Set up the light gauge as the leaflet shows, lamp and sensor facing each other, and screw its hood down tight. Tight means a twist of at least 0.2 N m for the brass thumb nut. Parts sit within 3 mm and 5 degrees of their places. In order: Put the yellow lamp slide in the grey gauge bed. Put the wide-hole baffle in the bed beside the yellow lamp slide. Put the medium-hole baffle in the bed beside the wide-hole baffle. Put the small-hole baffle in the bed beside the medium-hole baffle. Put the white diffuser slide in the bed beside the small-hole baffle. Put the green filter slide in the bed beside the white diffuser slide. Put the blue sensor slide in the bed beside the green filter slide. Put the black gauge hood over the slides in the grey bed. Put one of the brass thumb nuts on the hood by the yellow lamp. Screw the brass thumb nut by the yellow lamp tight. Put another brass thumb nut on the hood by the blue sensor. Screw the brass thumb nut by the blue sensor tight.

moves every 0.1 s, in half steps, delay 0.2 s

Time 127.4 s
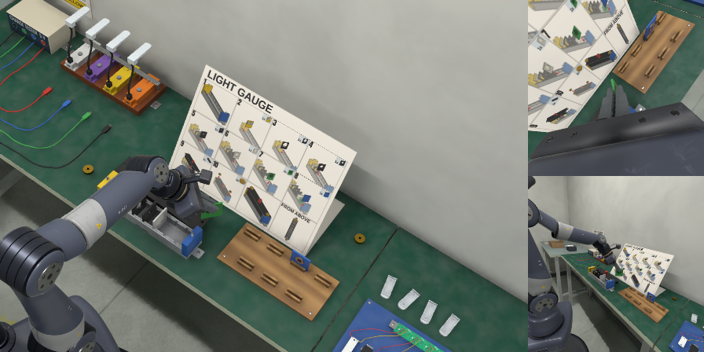C554 R506850482559578522534501406003e427779399

R444500498500462500500
R444504500500462500500
R448512500500462502500
R452522499500462502500
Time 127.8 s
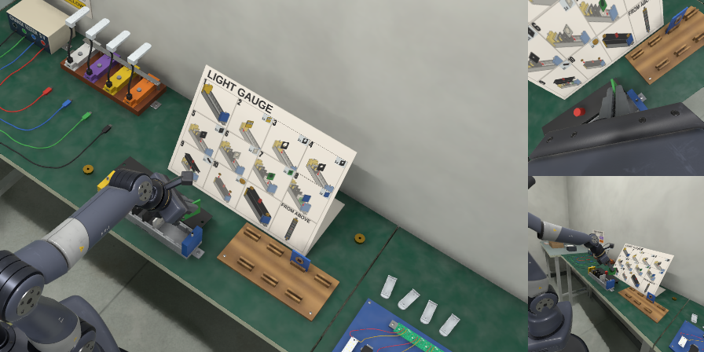C554 R493850482550578538560500420003e421781389

R468534499500464500500
R484544500500472500500
R494540501500484500500
R498528500
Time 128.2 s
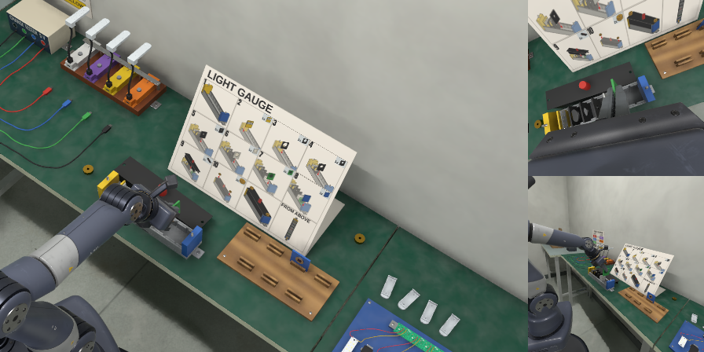C554 R485855482539578549577501436003e418782386

R500514498
hold
hold
hold
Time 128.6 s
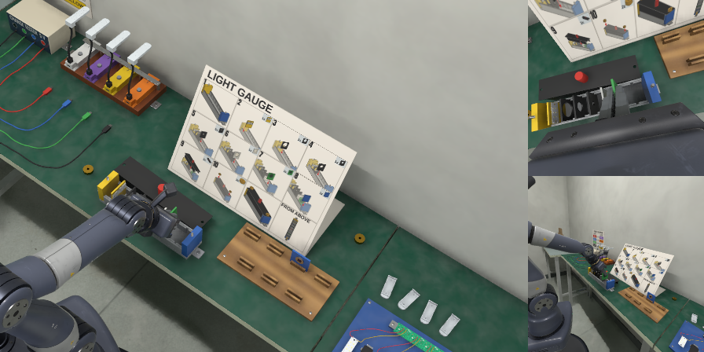C554 R484861482536578551581501442003e419782388

hold
hold
hold
R502500500
hold
R502500500
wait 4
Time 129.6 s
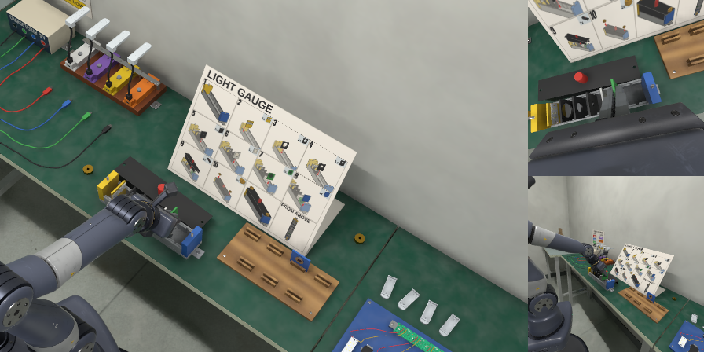C554 R485861482536578551581501442003e419782388

hold
R500506498500500502500
R502514498
R502516500
R500514500
R500516498
R500518498
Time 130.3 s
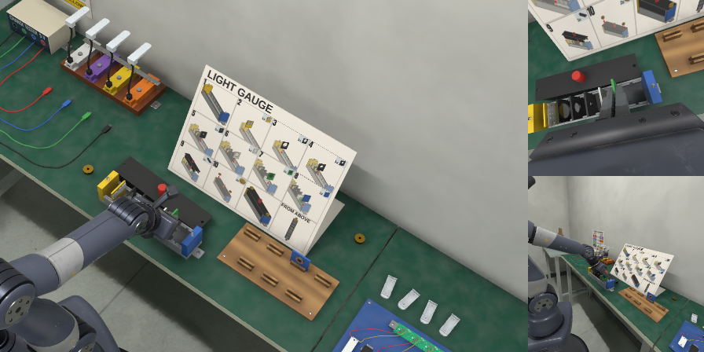C554 R485863482535578551581501442003e419781390

R502518500
R500518500
R500516500
R500512500
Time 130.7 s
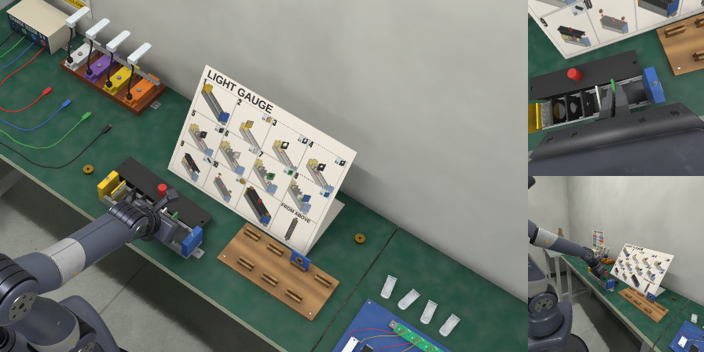C554 R485868482535578551581501442003e421781392

hold
hold
R500500498500500500510
hold
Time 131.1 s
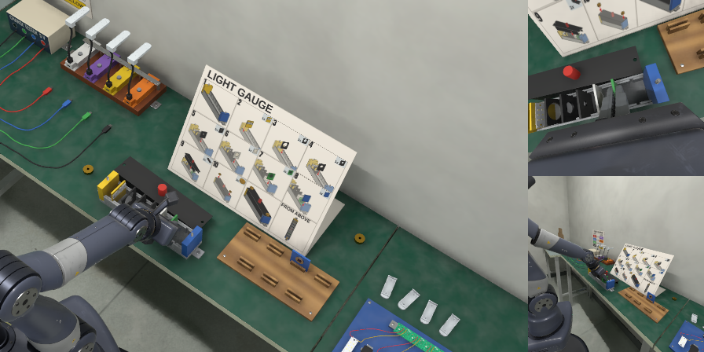C554 R485870482536578551581501442003e422781393

hold
R502500500
hold
hold
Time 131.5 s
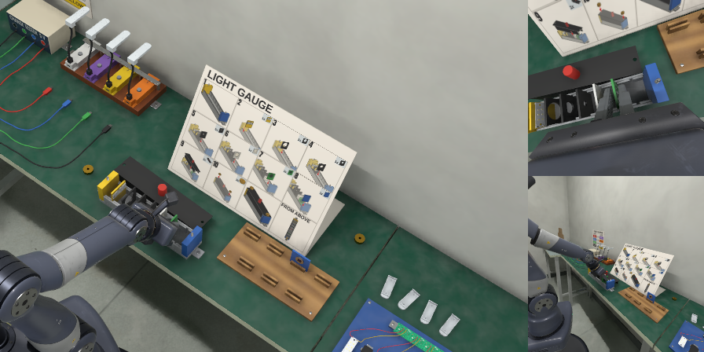C554 R485870482536578551581501442013e422781393

hold
R500474498
R502448498500498502500
R510436497496490504500
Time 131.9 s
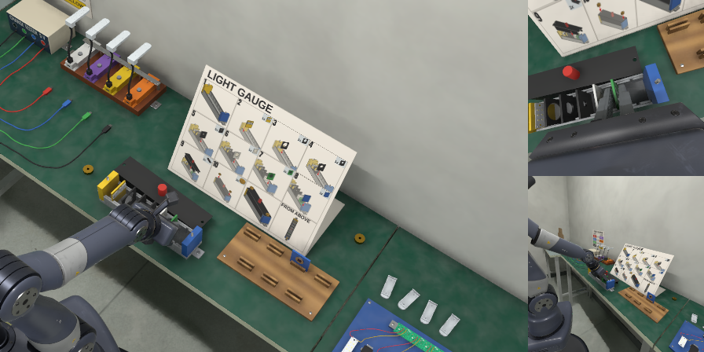C554 R485869482535578551581501442013e422781393

R519442496494480503500
R535460492491470505500
R552480487489466505511
R560494486489464505500
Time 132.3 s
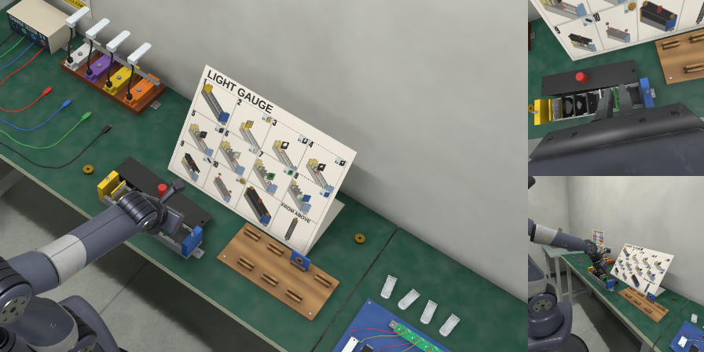C554 R487857481528580552587501451013e418781390

R560500484490466503500
R562502483488466501500
R562504483488464501500
R562502483488466501500
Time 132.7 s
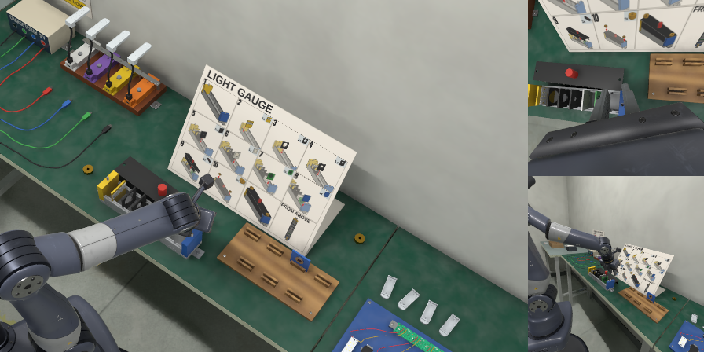C554 R502855478510586550598501479024e428779404

R562502483488466501500
R562502481488466499500
R562502481488466499500
R562502483488466499500
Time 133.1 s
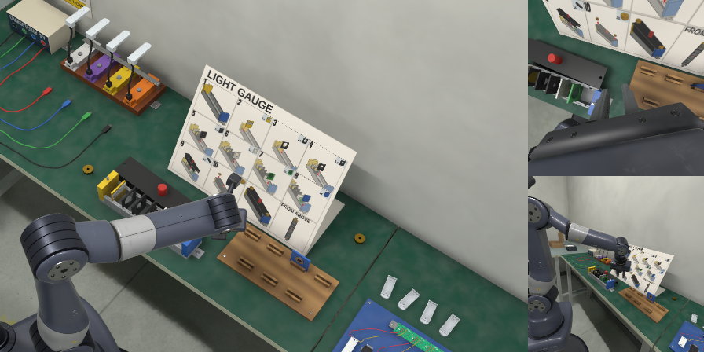C554 R514856474499590545600501501024e440779411

R562502483488466497500
R562500481488466495500
R562500481488466495500
R564502481488466495500
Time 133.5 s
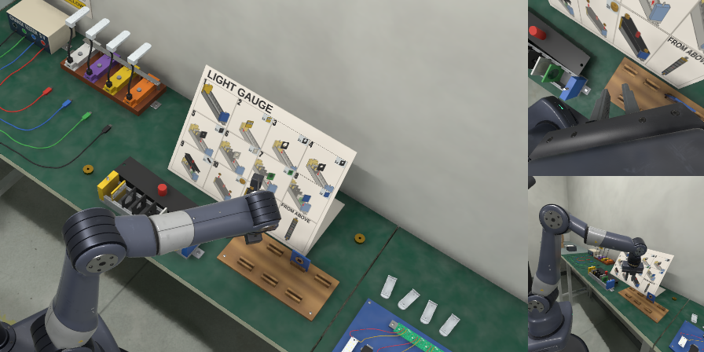C554 R527856470490593535596500528024e455782417

R564502481490466495500
R562500483490466495500
R564500481491466493500
R566500481491466491500
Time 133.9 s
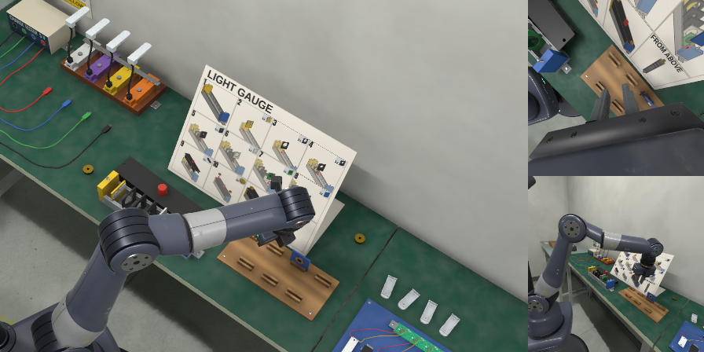C554 R543856466485596523584500554024e473790422

R564502481491466491500
R560504482493468491500
R552506485495472493500
R531512491495478493500
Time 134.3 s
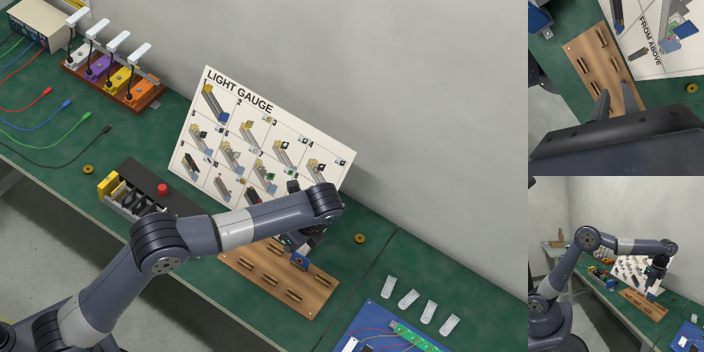C554 R556857463486598514569500572024e483796425

R512516497496486496500
R500510500498494498500
R500502500500498498500
R498498498
